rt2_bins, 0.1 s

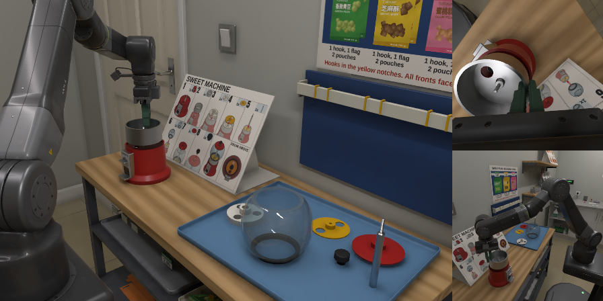R 562 399 159, 0 1 -100, 68 74 1, 4. Base. Camera -74 -699 560, 61 70 -37, 75 -66 0

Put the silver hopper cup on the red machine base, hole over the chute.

0 128 128 126 128 128 128 255 128 128 128
